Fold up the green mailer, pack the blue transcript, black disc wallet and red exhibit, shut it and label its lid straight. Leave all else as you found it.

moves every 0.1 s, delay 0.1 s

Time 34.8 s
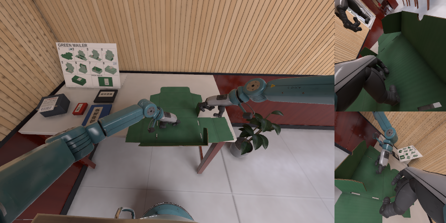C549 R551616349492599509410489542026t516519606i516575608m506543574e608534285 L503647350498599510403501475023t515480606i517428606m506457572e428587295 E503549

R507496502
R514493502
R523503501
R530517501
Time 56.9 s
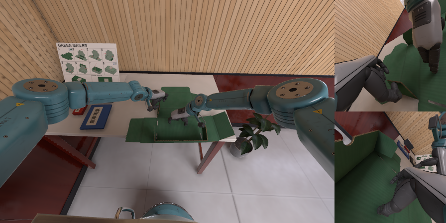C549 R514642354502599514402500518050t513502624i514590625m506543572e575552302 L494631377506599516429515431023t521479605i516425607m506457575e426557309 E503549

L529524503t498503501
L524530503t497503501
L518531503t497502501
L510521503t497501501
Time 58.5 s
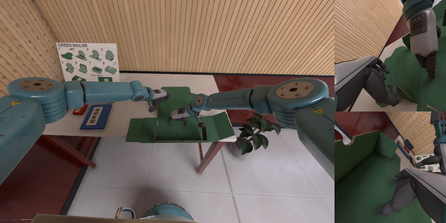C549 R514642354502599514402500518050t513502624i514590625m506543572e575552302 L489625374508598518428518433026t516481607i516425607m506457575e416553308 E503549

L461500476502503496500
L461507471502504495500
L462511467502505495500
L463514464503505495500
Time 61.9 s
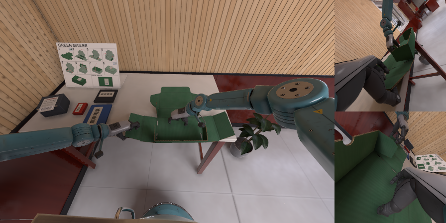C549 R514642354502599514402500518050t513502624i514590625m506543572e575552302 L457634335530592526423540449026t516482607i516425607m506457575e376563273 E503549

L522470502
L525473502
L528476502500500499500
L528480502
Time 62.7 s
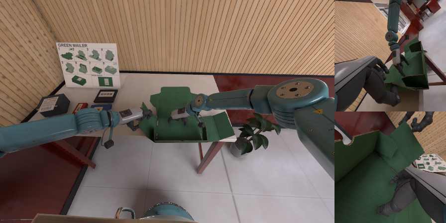C549 R514642354502599514402500518050t513502624i514590625m506543572e575552302 L474614335531591526424540449026t516482606i516425607m506457575e379565276 E503549

hold
R504517497499501498500 B501498502
R503517495 L499502501500501500500 B502495505
R503517494498502498500 L499502501500502500500 B503492508
R503517494498502498500 L499501501499502500500 B504490511
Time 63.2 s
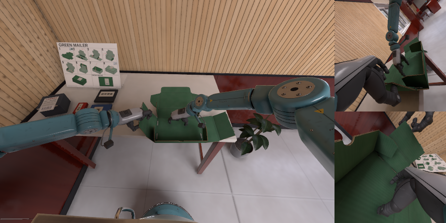C549 R514642353502599515402499519050t513502624i514590625m506543572e575552302 L474615334531591526423541450026t517482606i516425607m506457575e379565276 E503549

R503517493498502498500 L499501501499502500500 B504489512
R503517493499503498500 L498501501500503500500t500499500 B504489511
R503517494 B504490510
R503517495498501498500 L499501501 B503493507
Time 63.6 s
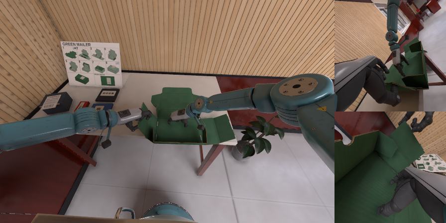C549 R514642351503599515403499522050t513501624i514589625m506543572e575549302 L473614334532591525422541453026t517482606i516425607m506457575e378562276 E503549

R503517497498501498500 L499502502499501501500 B501496504
hold
L500501502
hold
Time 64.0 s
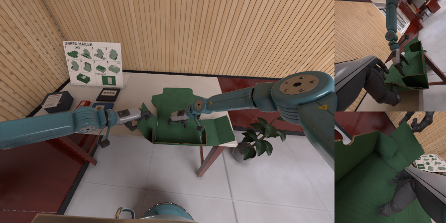C549 R514642350503599514403499524050t513501624i515589625m506543572e575548302 L472615334532592524421540454025t516481606i516425607m506457575e378561277 E503549

hold
R501506501499500499500
R502510500
R503514500499500498500m500500501
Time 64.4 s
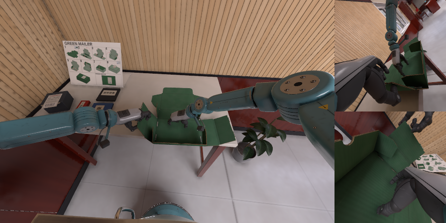C549 R514642350503599514403499523051t514501624i515589626m506543572e575548302 L472615333532592524421540454025t516481606i516425607m506457575e378561276 E503549

R504518498498500497500
R504518498
Lt499500500
R504518498
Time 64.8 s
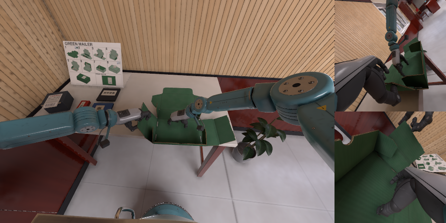C549 R514642351503599514403500523051t514501624i514590625m506543573e575549302 L472615334532592524421540454025t516481606i516425607m506457575e378561277 E503549

hold
L497503503
L483512503
L469519504t501501500
L469515504
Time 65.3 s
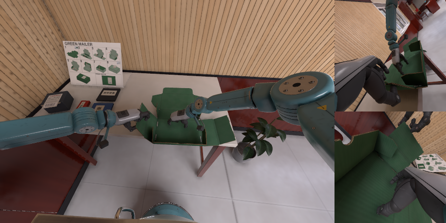C549 R514642351503599514403500523050t514501624i514590625m506543573e575549302 L469616334532592524421540454026t515481606i516425607m506457575e377560276 E503549

L478507504
L483504504
L482503504499500500500t500499500
L480499504
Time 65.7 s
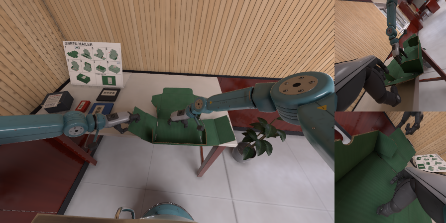C548 R514642351503599514403500523051t514501624i514590625m506543573e575549303 L459620335532591525421540454027t516482607i516425607m506457575e375548277 E503549

L477490503
L478486502e495478491
L488492502e496490493
hold
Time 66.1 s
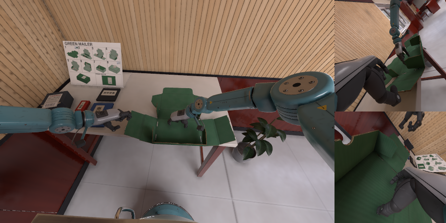C548 R514642351503599514403500523051t514501624i514590625m506543573e575549302 L449616335533591525421541454026t516481607i516425607m506457575e375536277 E503549

hold
L500502502
Li500499501
L500501502t501503506i499495508
Lt502512515i498484516
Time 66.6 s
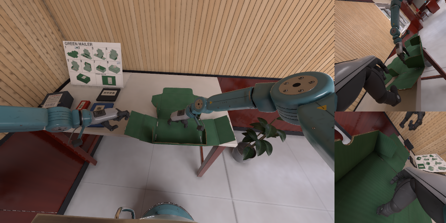C548 R514642351503599514403500523051t514501624i514590625m506543573e575549302 L448616335532592524421540454027t516482608i516423610m506457575e374535277 E503549

Lt500523517i499475515
Lt499526510i500480508
hold
Lt499508499i501495499
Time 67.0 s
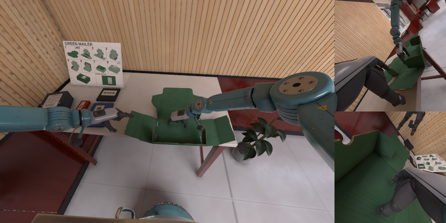C548 R514642351503599514403500523051t514501624i514590625m506543573e575549302 L448616335532592524421540454066t516508624i515398625m506457575e374535277 E503549

Lt499504499
hold
hold
L515501519502505505500t500491501i500504501e513497519
L530501535505511510500t500485502i500510502e531492541
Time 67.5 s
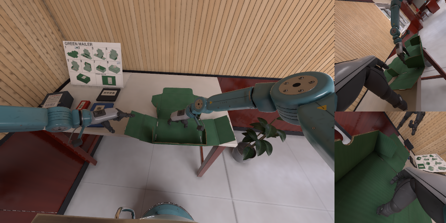C548 R514642351503599514403500523051t514501624i514590625m506543573e575549302 L448616335532592524421540454072t515512623i515394624m506457575e374535277 E503549

L537501541505513513500t500485501i500511501e543485548
L536500540506513513500t499488500i499513500e551482546
L535499540506513512500t499490500i499512500e557481541
L535501540506513512500t500488500i500512500e557489534
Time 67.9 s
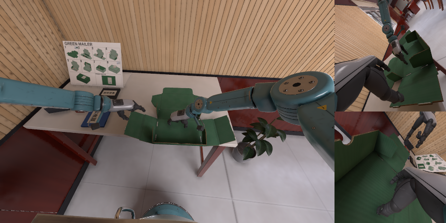C548 R514642351503599514403500523051t514501624i514590625m506543573e575549303 L464615352520594527407527475046t515494625i515409625m506457575e399528300 E503549

L535502539506513513500t500487500i500512500e556495527
L533505537505512512500t500490500i500512500e553503521
L531508535505511511500t500491500i500512500e551512518
L528512533505510510500t500492500i500510500e546519513
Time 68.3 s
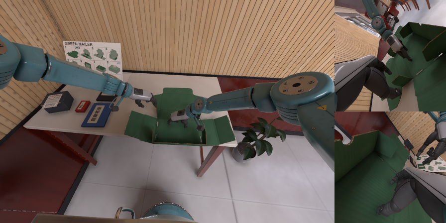C548 R514642351503599514403500523051t514501624i514590625m506543573e575549303 L477616366510594532401513493028t515482625i515422625m506457575e417527308 E503549

L522522525504508508500t500498499i500504499m500500499e535530509
L515530518503505505500i500502500e524537505
L506527510t500496500i500505500m500499500e512530502
L502520505501501501500t500492500i500503500e503519499
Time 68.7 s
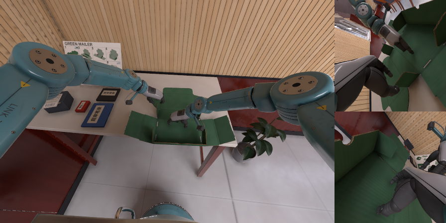C548 R514642351503599514403500523051t514501624i514590625m506543573e575549302 L487626377503593537400500506019t515477624i515431625m506457574e434542312 E503549

L500515503t500491500i500505500
L499514502t500496500i500505500
L500508502t500497500
L500504502
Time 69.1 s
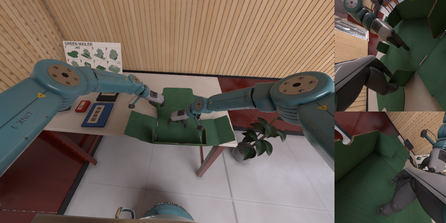C549 R514642350503599514403500523051t514501624i514590625m506543573e575549302 L487631377502593537400500507008t515469624i515437625m506456574e435547312 E503549

L500502502t501492498i501507498m500500498
Lt500497500i500503500m500501500
Lt500497500i500504500
Lm500500501
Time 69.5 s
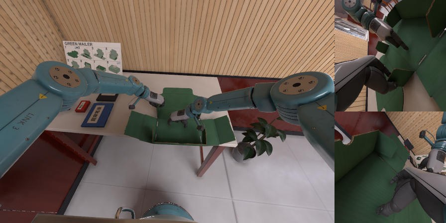C548 R514642351503599514403500523051t514501624i514590625m506543573e575549302 L487631377502593537400500506000t515464624i516442625m506457574e435547312 E503549

Lt500497500i501504500
Li501504500
Lt500496500
Li500504500
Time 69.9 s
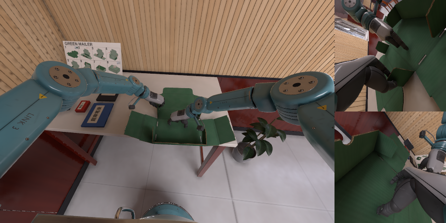C548 R514642351503599514403500523051t514501624i514590625m506543573e575549302 L487631377502593537400500506000t515463624i516445625m506456574e435547312 E503549

Lt500501500
Lt500496498i500506498m500500499
Lt501490496i502510495m500500497
Lt501486495i502512495
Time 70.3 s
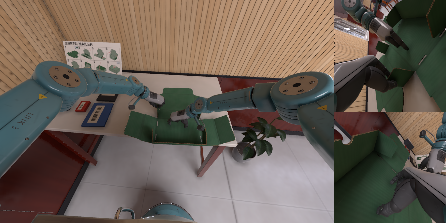C548 R514642351503599514403500523051t514501624i514590625m506543573e575549303 L487631377502593537400500506000t515463624i516447626m506456574e435547312 E503549

Li502511495m500500497
Lm500500497
Lm500500497
Lm500500497
L500501501m500500497
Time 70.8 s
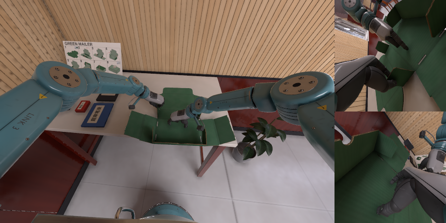C549 R514642351503599514403500523051t514501624i514590625m506543573e575549302 L487631377502593537400500506000t515461624i517448625m506456569e435547312 E503549

L500496495498500500500
L499492489497500500500m500500497e487486500
L499491485496500500500e483486499
L500492483496500500500m500500497e484486498
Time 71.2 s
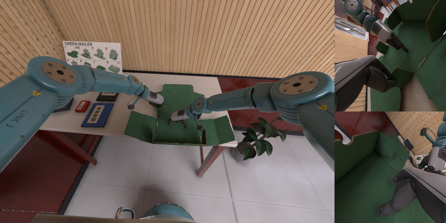C549 R514642350503599514403500523051t514501624i514590625m506543573e575549302 L486629375502593536400500506000t515461623i517448625m506456566e432544312 E503549

L500494482496500500500e486487498
L500496481495500500500e488489498
L499499480495500500500t503488496m500499499
L500501480496501500500
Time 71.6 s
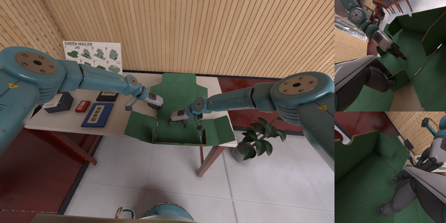C549 R514642350503599514403500523051t514501624i514590625m506543573e575549302 L486626366502595530400500506000t514461623i517448625m506456564e425538311 E503549

L500504480496501500500
L500507480495500500500
L499510481495500501500
L499512482495500501500
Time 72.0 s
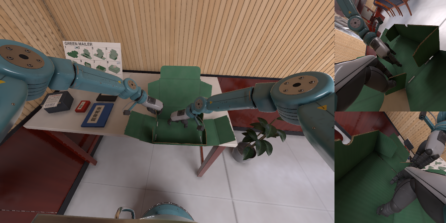C549 R514642350503599514403500523051t514501624i514590625m506543573e575549302 L486627358502596527400501506000t514461624i517448625m506455563e423536310 E503549

L499514483495500500500
L499515485
L500512491
L500507496498501500500
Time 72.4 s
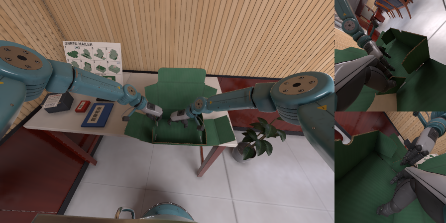C549 R514642350503599514403500523051t514501624i514590625m506543573e575549302 L485632351502598522400500506000t514461624i517448625m506455563e421537310 E503549

Lt504487496
hold
R504517498 Lt505484494i503514494
R505508498499500499500 L501503500t506476489i505523488
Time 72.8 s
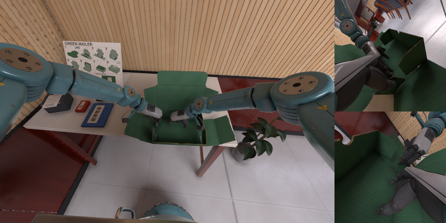C549 R514642350503599514403500523051t514501624i514590625m506543573e575549302 L485632350502598521400501506000t514460624i517448625m506455563e421537310 E503549

R505499499499500500500 Lt506474487i505525486
R504489500500500501500 Lt505474487i504526486
R502479501501500502500
R501475501500500502500t500499500i500501500m500500501
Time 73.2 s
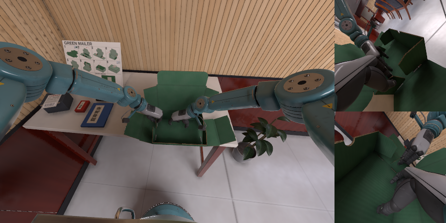C549 R515639349502599514403499523050t515502625i515591626m506543573e577544301 L485632350502598521400501506000t515459623i517448625m506455563e421537309 E503549

R502476500500499503500t500501500i500498500
R511471492501497503500t500507500i500492500
R521465484503494503500t500511500i500489500
R528467483503493503500t500510500i500489500 L500503499500500501500
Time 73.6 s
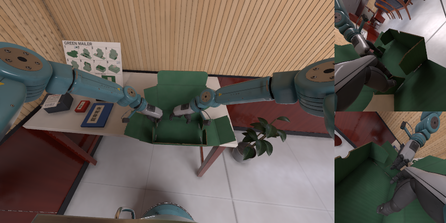C549 R518626347498599515402495520044t515506625i515587626m506543574e587535298 L485632350502598521400501506000t515459623i517448625m506455563e421537309 E503549

R533473485503493503500t500510500i500496500
R539481488503494503500t500502500i500495500
R543487491504495503500t500502500
R547493494504496503500t500498500i500499500
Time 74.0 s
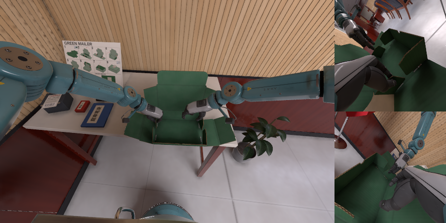C549 R533616341492597521401489510031t515515625i515578626m506543574e606533287 L485632350502598521400500506000t515459623i517448625m506455563e422536309 E503549

R550498496504497503500t500507499i501492499m500500499
R552500498504497503500t500502500i500499500m500500501
R552500498504497504500t500506499i500494499m500501500
R551500498504497504500t500499500i500503500m500500501
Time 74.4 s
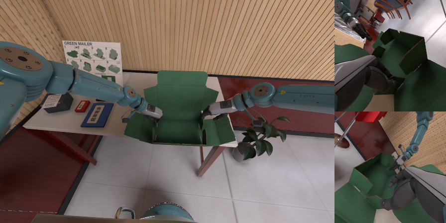C549 R555614340486595527401484504026t515518624i515574625m506543574e619540273 L485632350502598521400500506000t515459623i517448625m506455563e422536309 E503549

R551500497504497504500
R551502498504497504500
R550505498504498504500
R546511498503498505500
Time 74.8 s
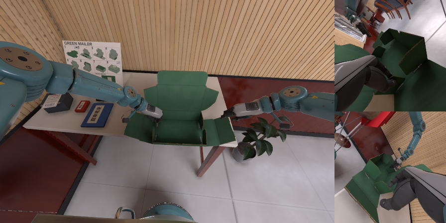C549 R574614339479593532402478499027t515518624i515576625m506543574e624544265 L485632350502598521400500506000t515459623i517448625m506455563e422536309 E503549

R540517499502497506500
R531526500501497506500
R522535500500498505500
R512543500500499504500
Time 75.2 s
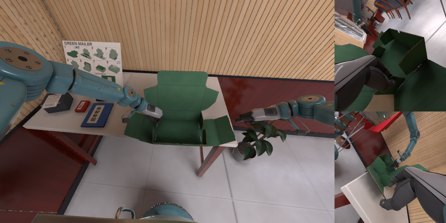C549 R591621338470589534405470495027t515517624i515576625m506543575e624552264 L485632350501598521400500506000t515459623i517448625m506455563e422536309 E503549

R505544501500499504500
R501530500
hold
hold
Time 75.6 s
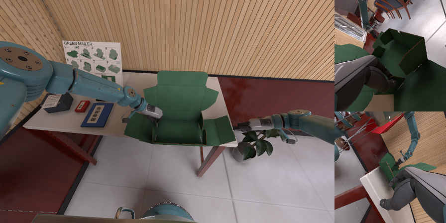C549 R594637338464587533407464493027t515517624i515576625m506543575e615565271 L485632350501598521400500506000t515459623i517448625m506455563e422536309 E503549

hold
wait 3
R501500500
hold
hold
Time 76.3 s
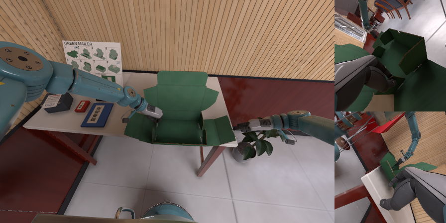C549 R594637338465587533407465493027t515517624i515576625m506543575e616565271 L485632350501598521400500506000t515459623i517448625m506455563e422537309 E503549

hold
R490496501500499501500
R480492502500499502500
R479486502
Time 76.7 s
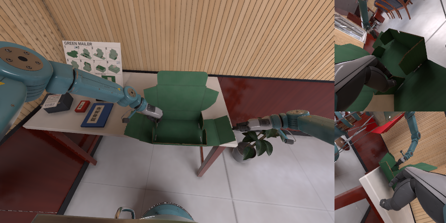C549 R591636338464587533407464492027t515517624i515576625m506543575e616564271 L485632350501598521400500506000t515459623i517448625m506455563e422537309 E503549

R482481501500499502500t500497500i500503500
R484479501501499503500i500504500
R483481502501499504500
R481483502500498506500t500495500i499507500
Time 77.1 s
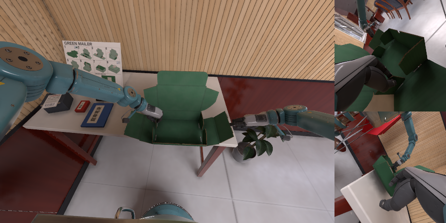C549 R583628339460585534408461491031t515515624i515578625m506543575e619560269 L485632350502598521400500506000t515459623i517448625m506455563e422537309 E503549

R479485503500497508500i499507500e496498507
R477488503499497509500i499507500
R476491503498497509500t500498500i500505500
R476494502497497509500t500497500i500505500
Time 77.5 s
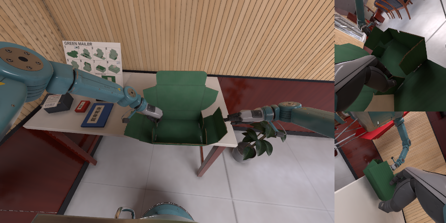C549 R572621340448580530415449488038t515511624i515585625m506543575e618559272 L485633350501598521400500506000t515459623i517448625m506455563e422537309 E503549

R475495502496497508500
R474497502495498508500i500504500
R474499502494498508500
R474503502494498506500
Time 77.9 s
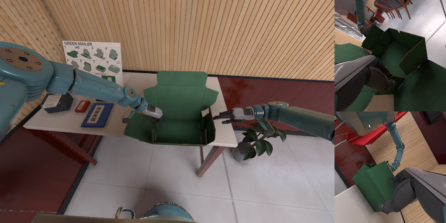C549 R562620340439575524421440488042t515509624i515587625m506543575e614562275 L485633350501598521400500506000t515459623i517448625m506455563e422537309 E503549

R475506502495499505500i500501500
R478507501496500503500
R483507501497500500500i500498500 Lt506474487
R485508501498500498500i500497500
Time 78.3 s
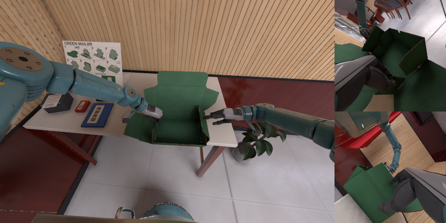C549 R552622341434573517425434492043t515508624i515589625m506543575e608566279 L485633350501598521400500506000t515459623i517448625m506455563e422537309 E503549

R486509500499501496500t500501500i500498500
R486509500499502493500t501503500i501497500
R486509500499502491500t501513499i502488500m500500498
R486510500500501489500t501523497i502478498m500500497
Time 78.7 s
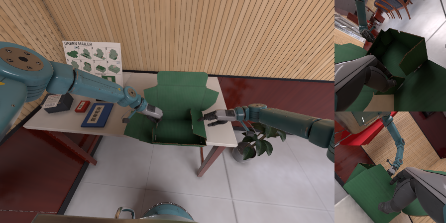C549 R546625341439578517421439495040t515510624i515586625m506543575e608566280 L485633350501598521400500506000t515459623i517448625m506455563e422537309 E503549

R488512500500501489500t500497500i500499500m500501500
R494510500500501493500i500504500m500500501
Rt499484501i499509500m500500502
Rt499494500i500504500
